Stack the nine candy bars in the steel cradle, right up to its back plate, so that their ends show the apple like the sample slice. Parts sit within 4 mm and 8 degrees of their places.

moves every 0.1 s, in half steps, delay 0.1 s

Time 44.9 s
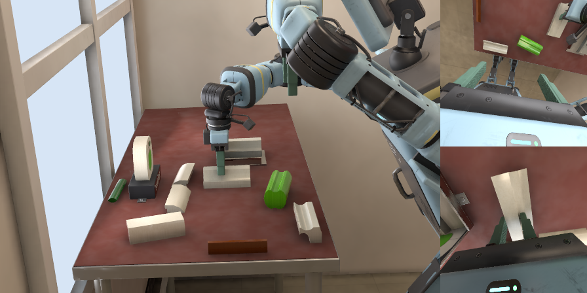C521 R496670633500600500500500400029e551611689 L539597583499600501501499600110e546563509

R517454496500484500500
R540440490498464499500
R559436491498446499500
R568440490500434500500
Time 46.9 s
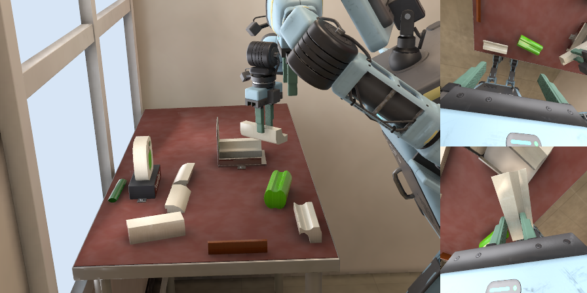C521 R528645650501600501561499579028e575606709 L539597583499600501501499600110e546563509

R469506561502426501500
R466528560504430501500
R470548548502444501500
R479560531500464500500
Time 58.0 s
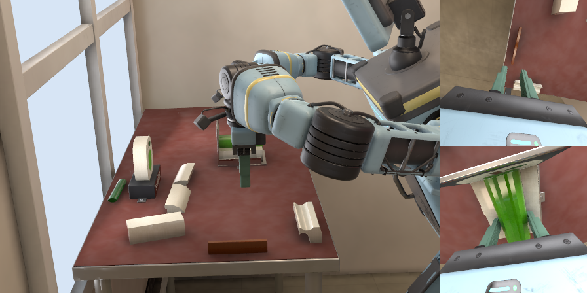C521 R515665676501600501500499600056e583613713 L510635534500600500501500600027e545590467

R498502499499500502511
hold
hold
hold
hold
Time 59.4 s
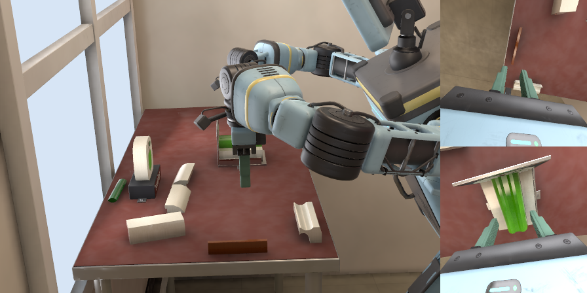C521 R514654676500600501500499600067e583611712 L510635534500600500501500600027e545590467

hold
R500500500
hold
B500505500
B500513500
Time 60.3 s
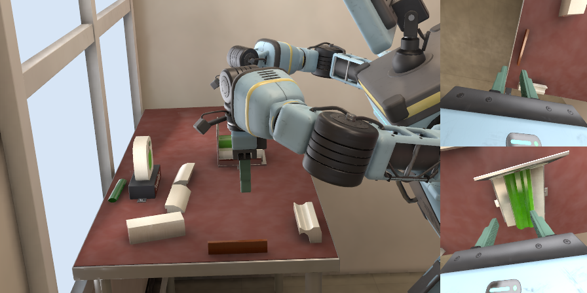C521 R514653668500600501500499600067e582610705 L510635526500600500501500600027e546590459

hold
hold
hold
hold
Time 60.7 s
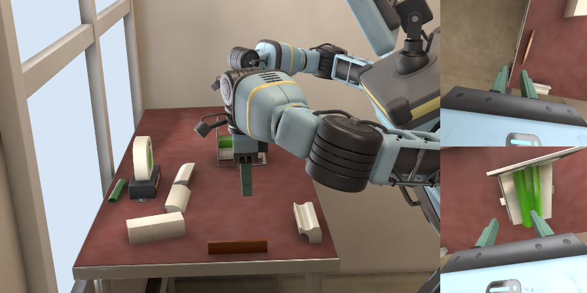C521 R515653666500600501500499600067e583610702 L510635524500600500501500600027e546590457

hold
hold
hold
R508500475500510500500
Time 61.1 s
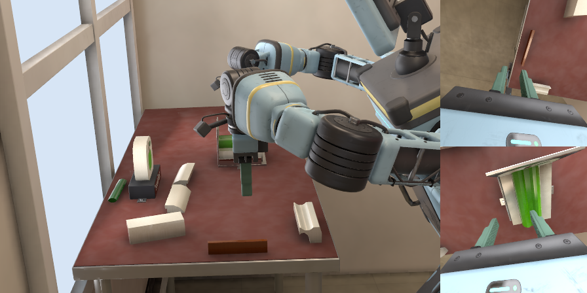C521 R515653666500600501500499600067e583610702 L510635524500600500501500600027e546590457

R516498444500522500500
R523498414500534500500
R528500397498540499500
R531504388498544499500
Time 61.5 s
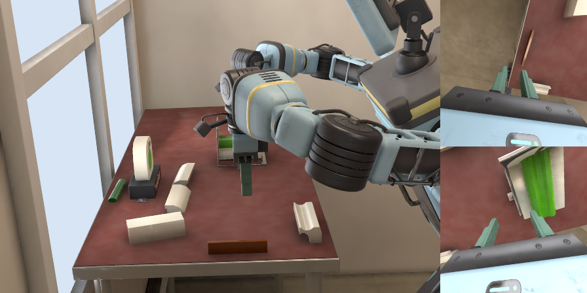C521 R519653652500600501520499598067e577610699 L510635524500600500501500600027e546590456

R531504388499546497500e446490468
R531504388499546497500
R531504390500544500500
R531506390500544500500
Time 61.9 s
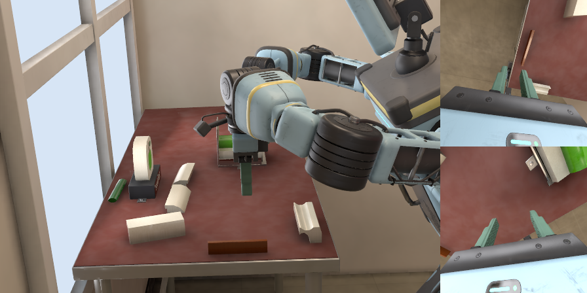C521 R525653627500600501551499586067e564609691 L510635524500600500501500600027e546590457

R529504389498546499500
R530504387498546499500e431488425
R531504390500546500500
R531504390500546500500
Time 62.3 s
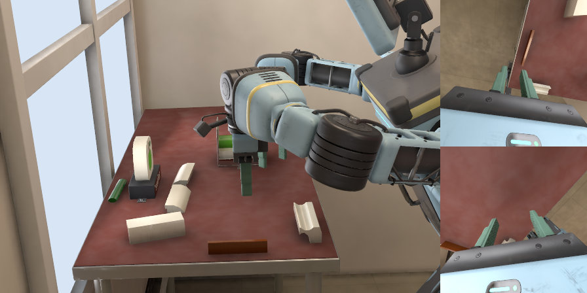C521 R531654605500600501574499567067e552608679 L510635524500600500501500600027e546590457

R529506389498546499500
R529506389500546500500
R531504390500546500500e456488388
R529504389499544502500e465488392
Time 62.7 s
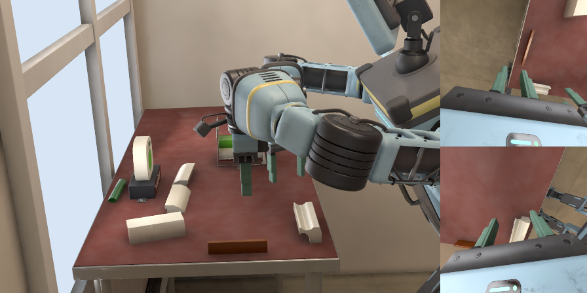C521 R538655580500600501593499538067e539607657 L510635524500600500501500600027e546590457

R527504393499544502500e475490389
R524504411498536499500e485494406
R519502435498526499500
R509500467500514500500
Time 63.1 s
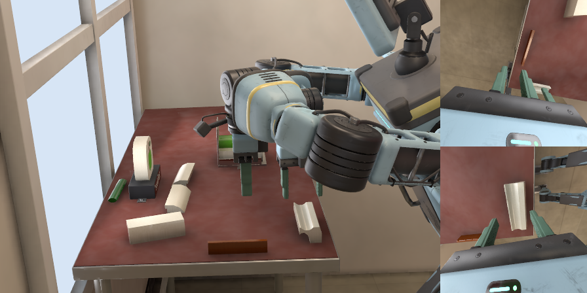C521 R545656557500600501600500507067e533604634 L510635524500600500501500600027e546590457

R502500490
hold
R500500500497500501500
R500500500
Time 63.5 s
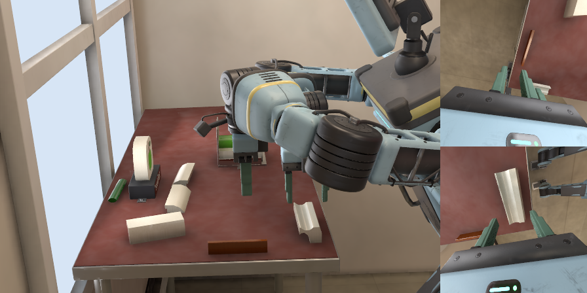C521 R546656553500600501600500501067e533604629 L510635524500600500501500600027e546590457

R499500502500500500500
hold
R500500500
R500506500
R502528505
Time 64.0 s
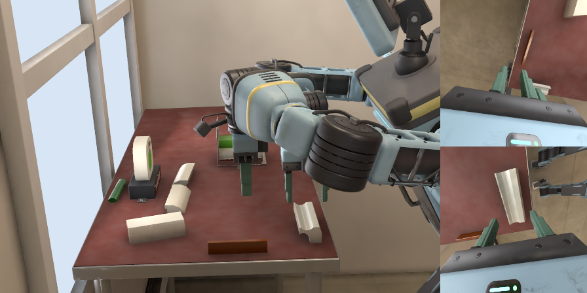C521 R546656553500600501600500501067e533604629 L510635524500600500501500600027e546590456

R506552513498502499500
R504562512
R502560507
R501540503
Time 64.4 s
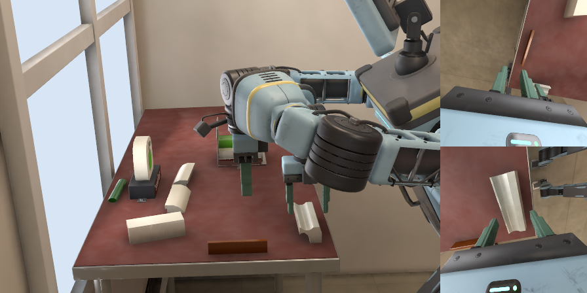C521 R546668555500600500600500500067e532612632 L510635524500600500501500600027e546590456

R502518501
hold
R500500500
hold
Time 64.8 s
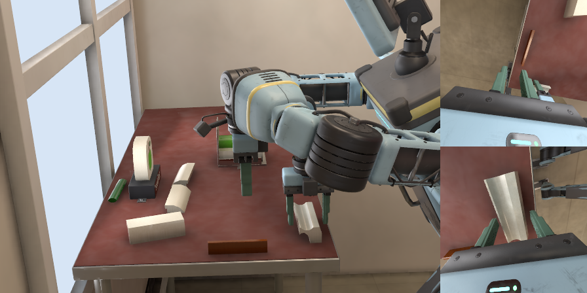C521 R547671555500600500600500500067e532613632 L510635524500600500501500600027e546590456

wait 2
R500500500500500500460
R500500500500500500460
R500500500500500500460
R500500500500500500460
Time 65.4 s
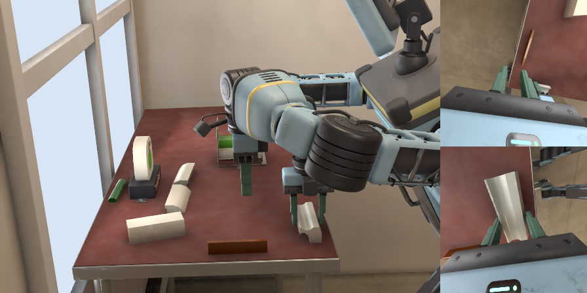C521 R547671555500600500600500500049e532613632 L510635524500600500501500600027e546590456

R500500500500500500490
R500500500500500500490
R500492500500500500490
R500476500
R500460517500494500500
R501450548500484500500
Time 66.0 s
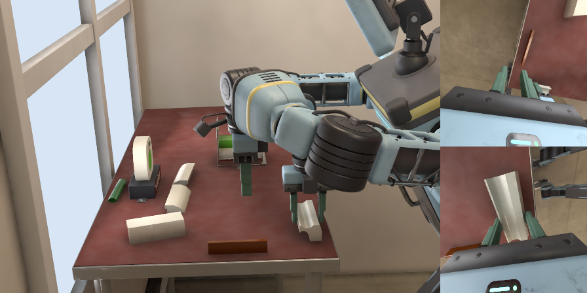C521 R547669555500600500600500500049e532612632 L510635524500600500501500600027e546590456

R499452579500474500500
R498466604501466498500
R495476616501462498500e537488618
R492478617500460500500e549490620
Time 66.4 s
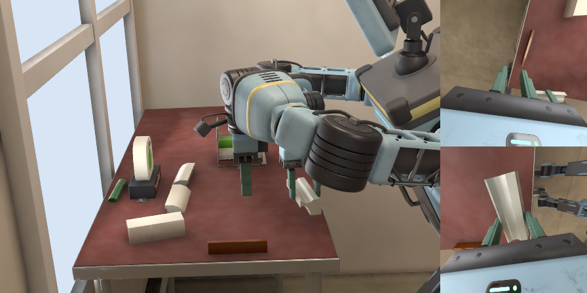C521 R546660571500600499598500518049e536607648 L510635524500600500501500600027e546590456

R491478615502460501500e558496615
R489478616503460499500e568498611
R485478614501460498500e577500604
R482480616500460500500e587502597
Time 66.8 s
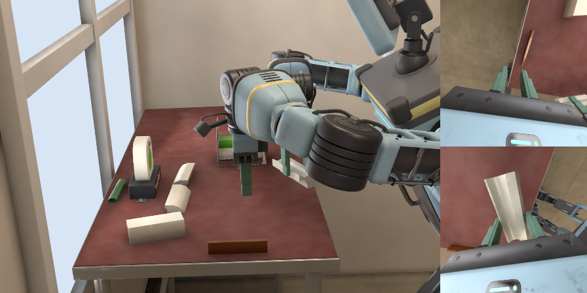C521 R544655597500600500588500547049e549606674 L510635524500600500501500600027e546590456

R481480615500460500500
R476478615502460501500
R472478616502458501500
R469476612502458501500
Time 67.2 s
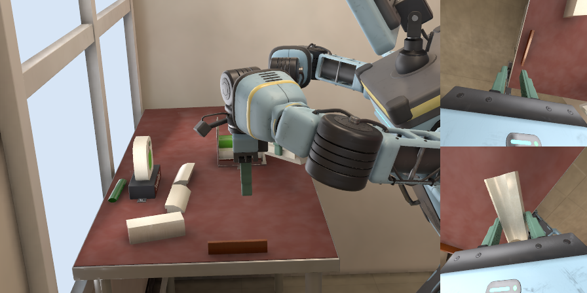C521 R539650626501600500567500575049e573608697 L510635524500600500501500600027e546590456

R467478612502460501500
R465482611502460501500
R462488614502458501500
R458494612502458501500
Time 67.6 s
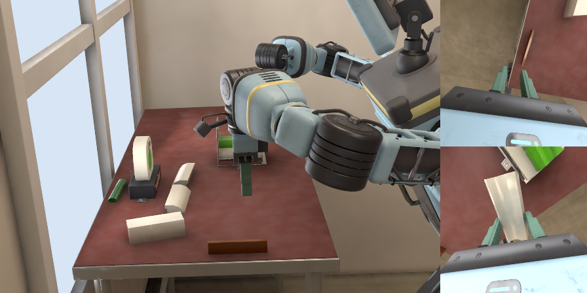C521 R532646648501600500544499590049e584609702 L510635524500600500501500600027e546590456

R454504611501460503500
R452514610501460503500e520498508
R457518599502464501500
R464518576502472501500
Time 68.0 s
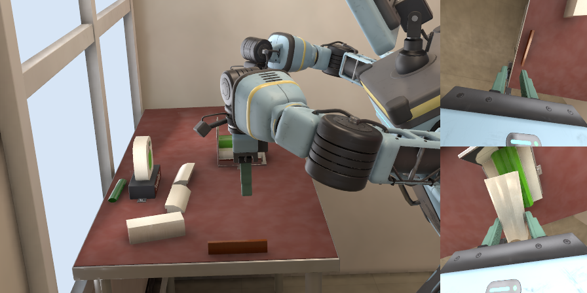C521 R522648675501600500512500599049e592610705 L510635524500600500501500600027e546590456

R475516546502482501500
R487508516
hold
R499498497501500503500
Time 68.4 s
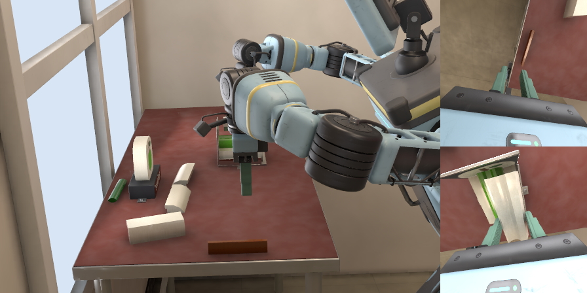C521 R518651684501600501501499600049e591610705 L510635524500600500501500600027e546590456

hold
hold
hold
R490502503503500499500
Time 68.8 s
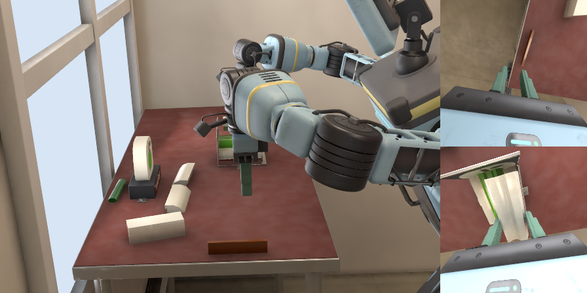C521 R518651684500600501501499600049e592610705 L510635524500600500501500600027e546590456

R483508506505498498500
R485520505
R490530503
R494532498
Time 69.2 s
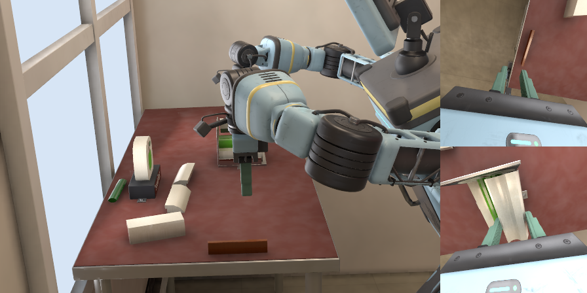C521 R515654685501600503500497600049e589611704 L510635524500600500501500600027e546590456

R498526495
R495518496
R494510498
R496504499
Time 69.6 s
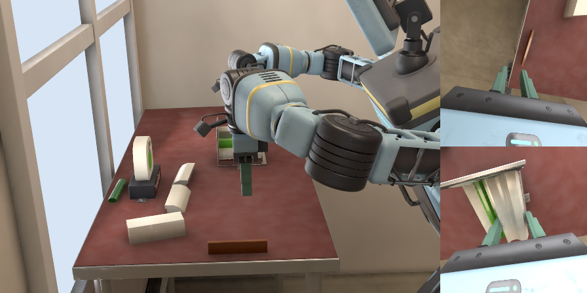C521 R514659684501600503500497600049e588612704 L510635524500600500501500600027e546590456

R498504499500500500510
R498504499500500500507
hold
hold
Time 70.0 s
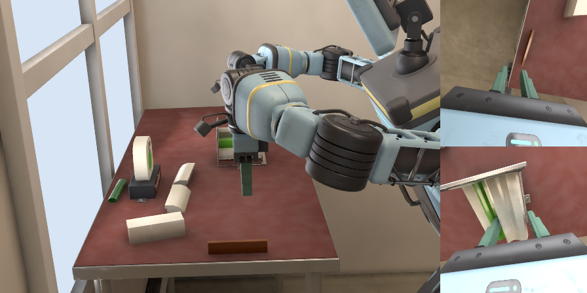C521 R514659684501600503500497600056e588612704 L511635524500600500501500600027e546590456

hold
hold
R499470497500504500500 L500524511
R497434492500510500500 L502552522
R494408476497532501500 L504578534
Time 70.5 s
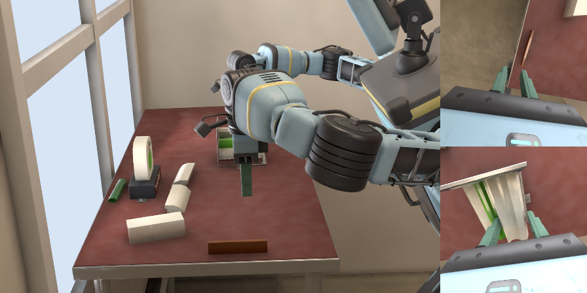C521 R514655683501600503502497600056e587611703 L511639525500600500501500600027e544592458

R494404461496552500500 L505592541500498500500
R493422458496552500500e473472487 L505582536e480532524
R494446467497542501500 L504562527e486522518
R497472481497524501500 L503532514
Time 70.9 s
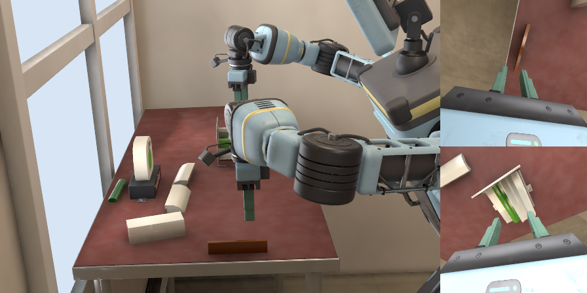C521 R513638676501600501532499595056e582607701 L511655532500600499500501600027e541598462

hold
R500500500500500500500
hold
hold
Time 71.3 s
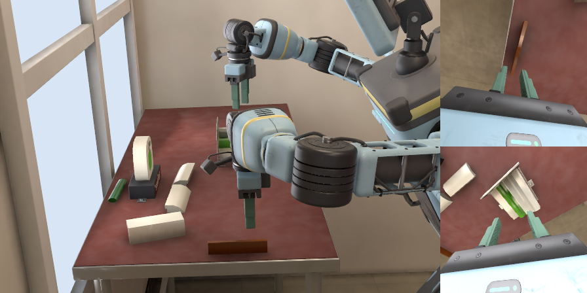C521 R512634674500600500541500591056e581605701 L512659534500600500500500600027e540600463

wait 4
L501500498
hold
hold
hold
L490522503
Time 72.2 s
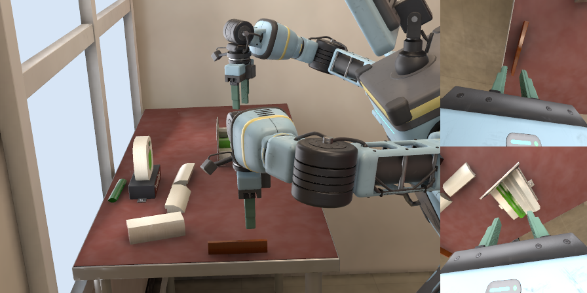C521 R512634674500600500541500591056e581605701 L512659534500600500500500600027e540600463

L481546505
L483556504
L488552504502502501500
L495536502
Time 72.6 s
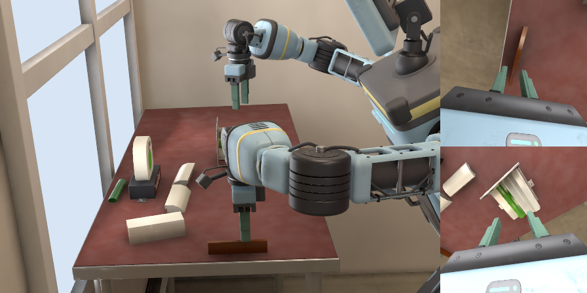C521 R512634674500600500541500591056e581605701 L509668535500600500500500600027e538605465

L500516500
L500504500
L500502500
hold
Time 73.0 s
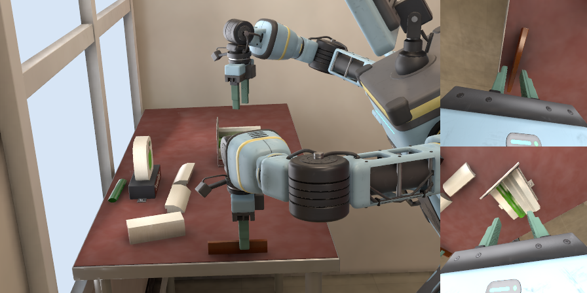C521 R512634674500600500541500591056e581605701 L508672535500600500501500600027e538607465

hold
hold
L500500500500500500472
hold
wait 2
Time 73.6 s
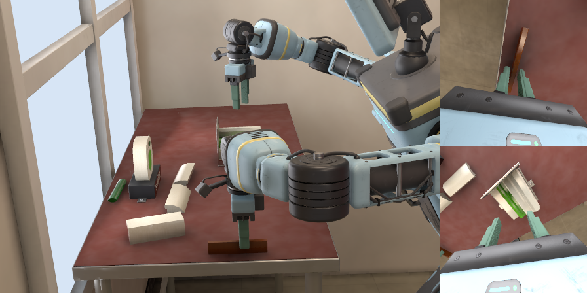C521 R512634674500600500541500591056e581605701 L508672535500600500501500600011e538607465

hold
hold
L500494500
L500486500
L500470500
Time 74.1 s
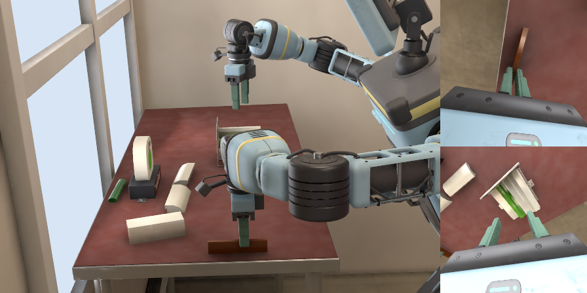C521 R512634674500600500541500591056e581605701 L508671535500600500501500600008e538607465

L500452500
L500444500
L500448500e504468501
L500462500
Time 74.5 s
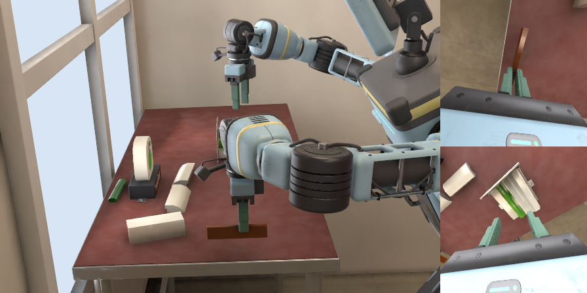C521 R512634674500600500541500591056e581605701 L508661535500600500501500600008e539603464

L500482500
hold
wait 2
B500499500
B501497500
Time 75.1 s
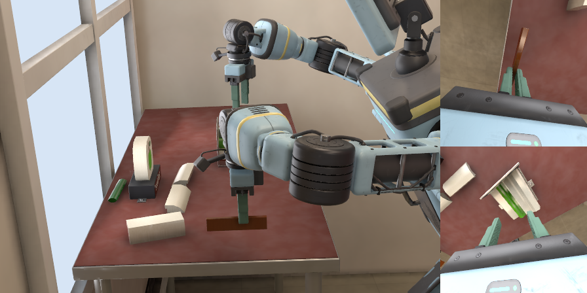C521 R512634674500600500541500591056e581605701 L508657535500600500501500600008e539600464

B502494500
B502490500
B503487500
B504484501
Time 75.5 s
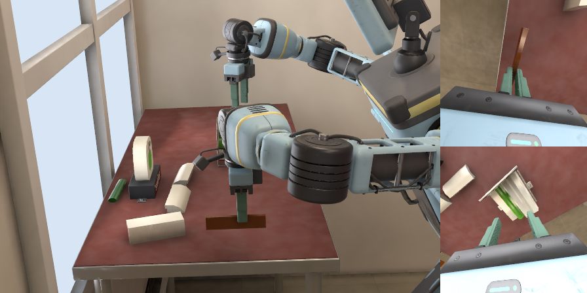C521 R511634677500600500541500591056e580605705 L508658538500600501501499600008e538600469

B504481501
B505478500
B506476500
B506474501
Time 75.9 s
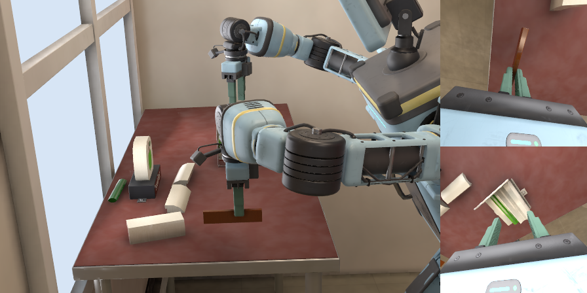C521 R509634686500600500541500591056e578605714 L506657547500600500501500600008e536600478

B507471501
B507468500
B508467500
B508465501
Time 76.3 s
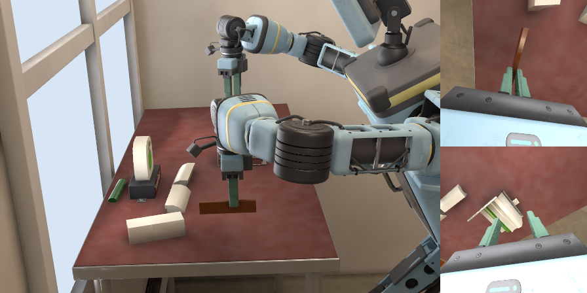C521 R507634697500600500541500591056e575605724 L503657558500600501500499600008e534600488

B509464501
B509463501
B509462501
B509462501
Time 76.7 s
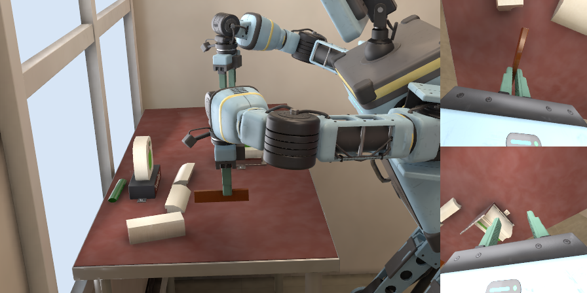C521 R502634715500600500541500591056e570605744 L499657575500600500500500600008e530600507

B509462501
B509461501
B509462501
B509463500
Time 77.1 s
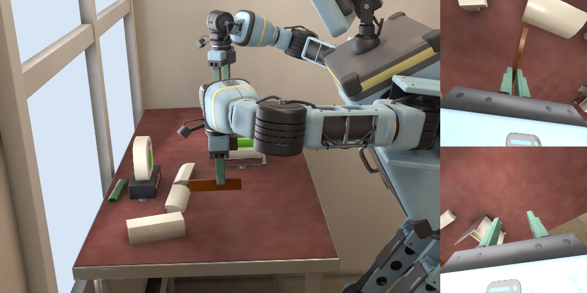C521 R498634729500600500541500591056e567605757 L496657590500600500500500600008e527600520

B508464500
B508464501
B508466501
B508468501
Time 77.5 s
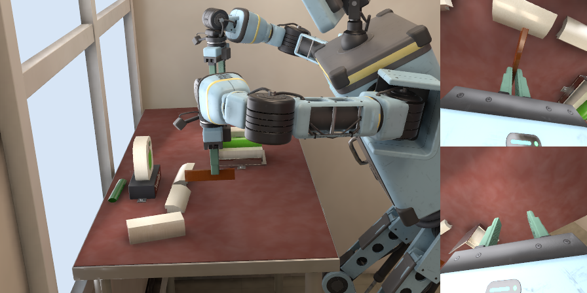C521 R494634746500600500540500591056e563605773 L492657606500600500500500600008e524600536

B507470501
B507472500
B506474500
B505476501
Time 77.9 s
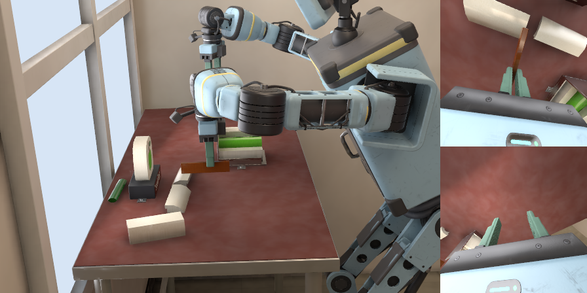C521 R491634759500600500540500592056e559605786 L489657620500600500499500600008e521600550

B505479501
B504482500
B503485500
B503488500
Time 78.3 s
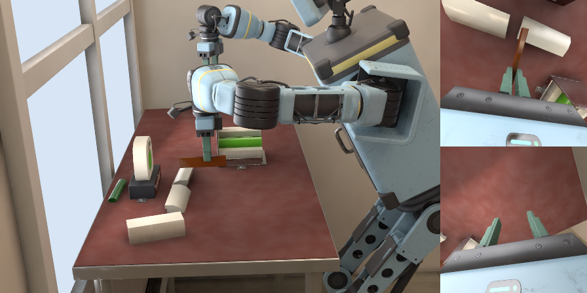C521 R489634768500600500540500592056e557605796 L487657629500600500499500600008e519600559

B502492500
B501495500
hold
hold
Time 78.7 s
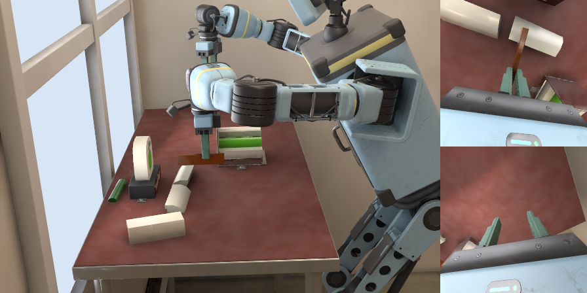C521 R488635772500600500540500592056e556605800 L486658633500600500499500600008e518600563

hold
hold
hold
L514480518
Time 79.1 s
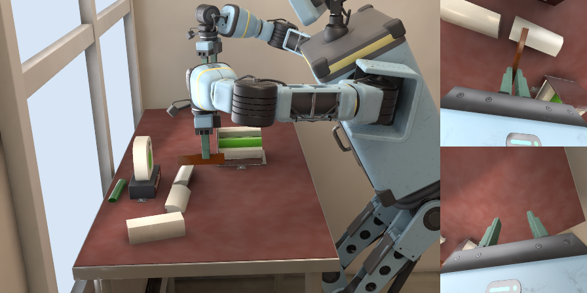C521 R488634772500600500540500592056e556605800 L486657633500600500499500600008e518600563

L528458539
L541436559
L551422572500502500500
L556418576
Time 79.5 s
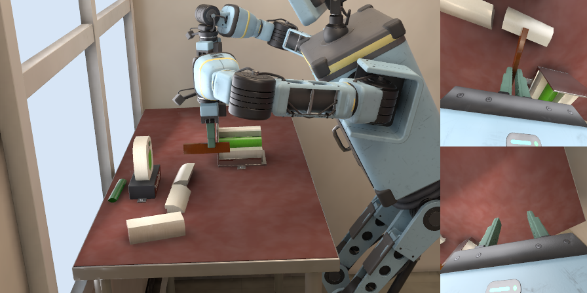C521 R488634772500600500540500592056e556605800 L493647643499600501499499600008e516593571

L557426578e496446565
L564448588501502498500
L568476595
L568512595
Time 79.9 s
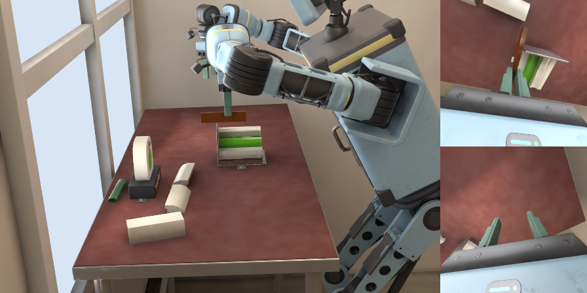C521 R488634772500600500540500592056e556605800 L507633661500600501501499600008e514584588

L561540586
L542560557
L520560525502502501500e492524525
L506538507e497510503
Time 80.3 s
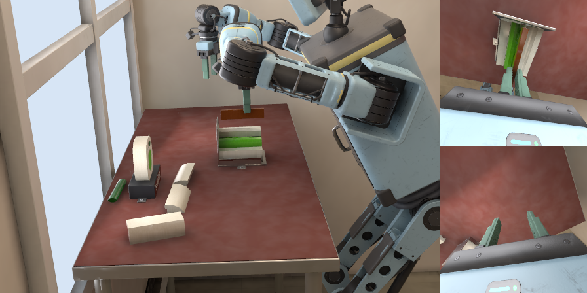C521 R488634772500600500540500592056e556605800 L517641677500600500501500600008e513586600

hold
L500500500
hold
hold
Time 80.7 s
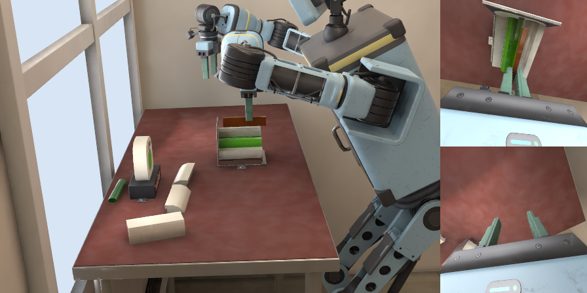C521 R488634772500600500540500592056e556605800 L518646678500600501502499600008e512587601

hold
L492510493498498499500
L484520487498496499500
L485526490
